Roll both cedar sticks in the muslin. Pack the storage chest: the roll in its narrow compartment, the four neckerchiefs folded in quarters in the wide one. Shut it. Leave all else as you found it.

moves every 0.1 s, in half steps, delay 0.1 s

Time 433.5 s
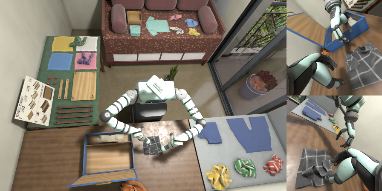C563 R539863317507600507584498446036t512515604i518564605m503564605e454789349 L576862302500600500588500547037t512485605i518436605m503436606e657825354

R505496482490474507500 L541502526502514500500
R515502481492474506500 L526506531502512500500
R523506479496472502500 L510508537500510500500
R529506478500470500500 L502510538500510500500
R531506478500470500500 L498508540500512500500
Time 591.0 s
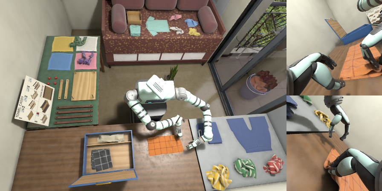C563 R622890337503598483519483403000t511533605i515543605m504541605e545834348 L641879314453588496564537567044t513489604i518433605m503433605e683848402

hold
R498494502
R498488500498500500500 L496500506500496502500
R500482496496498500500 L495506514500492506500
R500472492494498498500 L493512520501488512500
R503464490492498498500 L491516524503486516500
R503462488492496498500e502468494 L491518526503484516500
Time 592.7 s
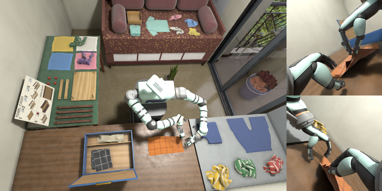C563 R623877332506596473523473407000t511533605i515543605m504541605e545823346 L637886323437577488540545580044t513489604i518433605m503433605e682856417

L484506503
L476510507
L468512506
L466510504
L464504502
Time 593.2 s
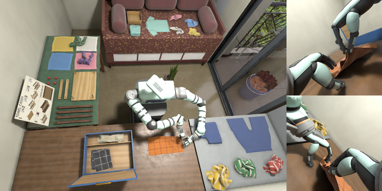C563 R623877332506596473523473407000t511533605i515543605m504541605e545823346 L632890324437577488540545580044t513489604i518433605m503433605e680858418

L462500500
L464498496e499500484
L466496492
L473496488
L483496479
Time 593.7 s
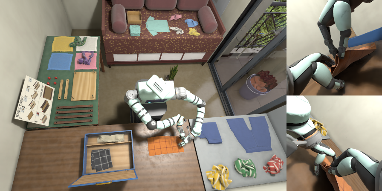C563 R623877332506596473523473407000t511533605i515543605m504541605e545823346 L623890322437577488540545580044t513489604i518433605m503433605e680859415

L496496470
L500496466
L502494466
L502494472
L499494478
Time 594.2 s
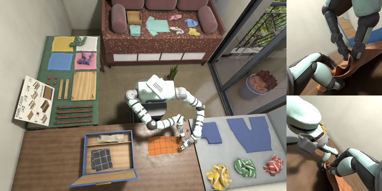C563 R623877332506596473523473407000t511533605i515543605m504541605e545823346 L622890313437577488540545580044t513489604i518433605m503433605e678860407

L499496486
L500496492
hold
hold
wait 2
L500496498t500495500i500505500m500504500
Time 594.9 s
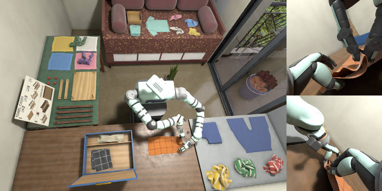C563 R623877332506596473523473407000t511533605i515543605m504541605e545823346 L622890310437577488540545580044t513489604i518433605m503433605e676861403

L500496494
R498496502 L500496492t500495500i500505500m500504500
L500496492t500496500i500504500m500504500
L500494494t500496500i500504500m500504500
L500496494t500496500i500504500m500504500
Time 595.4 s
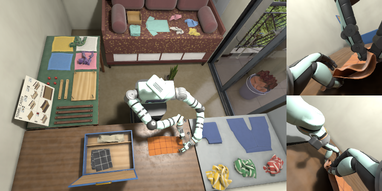C563 R624877332506596473523473407000t511533605i515543605m504541605e545823346 L623890308437577488540545580032t513483604i518439605m503438605e676861401

L500498498t500496500i500504500m500504500
L500498504t499496500i500504500m500504500
L500498508t499496500i500504500m500504500
L500498508t500496500i500504500m500504500
L500498506t500496500i500504500m500504500
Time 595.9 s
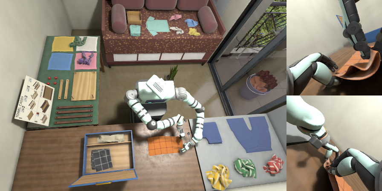C563 R624877332506596473523473407000t511533605i515543605m504541605e545823346 L623890308437577488540545580022t513478605i518445605m503444605e676861402

L502500506t500496500i500504500m500504500
L502500506t500495500i500504500m500504500
L500500506t500495500i500504500m500504500
L500500508t500495500i500504500m500504500
Lt500495500i500505500m500504500
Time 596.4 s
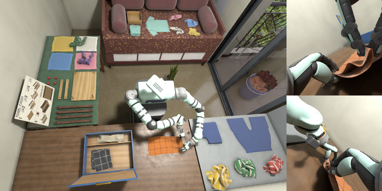C563 R624877332506596473523473407000t511533605i515543605m504541605e545823346 L624891309437577488540545580009t513472605i518450605m503450605e676861403

L500496504t500495500i500505500m500504500
Lt500495500i500505500m500504500
Lt500495500i500505500m500504501
Lt500493500i500506499m500505500
Lt500492499i499507498m500506500
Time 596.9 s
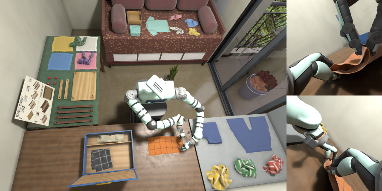C563 R624877332506596473523473407000t511533605i515543605m504541605e545823346 L624891310437577488540545580000t513468605i518455606m503454606e676861404

Lt500494498i499504498m500504498
Lt501485496i498509497m501507497
Lt502478493i498513495m501509496
Lt503474491i498515494m501510496
Lm500510495
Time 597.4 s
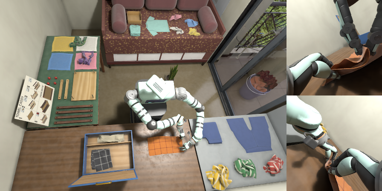C563 R624877332506596473523473407000t511533605i515543605m504541605e545823346 L624891310437577488540545580000t511468606i517458605m503456607e676861404

hold
hold
Lt504474491
hold
R496496502500500498500 L496494502500500498500
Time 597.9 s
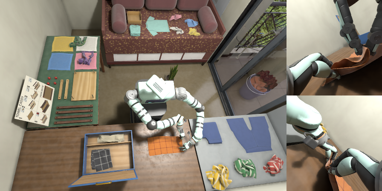C563 R624877332506596473523473407000t511533605i515543605m504541605e545823346 L624891310437577488540545580000t511468606i518459605m501457607e676861404

R490492503502498496500 L492484502500504494500
R484486505504498494500 L484470499501506490500
R478480505506498492500 L478456499501510486500
R472478502508496492500 L474448499503512484500
R468476504509496490500 L472446498503512482500
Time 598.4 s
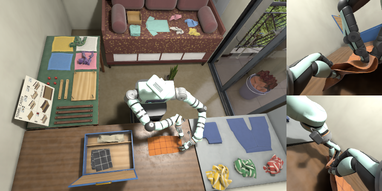C563 R620874332511597477523475406000t511533605i515543605m504541605e541822342 L621885309444582492548541577000t511468606i518458605m501457607e678856400

R468478504509496490500 L470448496501512480500
R464480502511496491500 L466452496501512480500
R464482502508496492500 L466460498503512484500e500460460
R478488503 L480476501
L494490502500502498500
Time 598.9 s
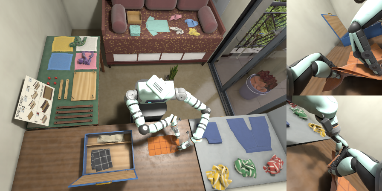C563 R611869333520597485525480405000t511533605i515543606m504541605e527821335 L613873309458591499562530572000t511468606i518458605m501458606e681842390

hold
hold
R474492501504498496500 L474486499500506492500
R450486497509496490500e441494479 L450476495501510482500
R442486495511496489500 L442474495503512478500m503508496
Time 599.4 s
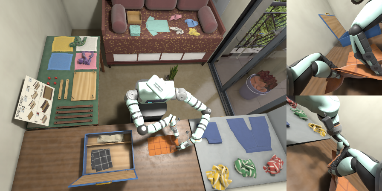C563 R607868333524597489526482405000t511533605i515543606m504541605e521820332 L609871308463593501567526570000t511468606i518458605m501458606e679839385

R442486497511496491500 L444474497503512480500
R444486499510496493500 L446476497501512480500
R446486499509496490500 L446476497501514480500
R446492497509496490500 L446480497503514480500
R444498497510496493500 L444488495503512482500
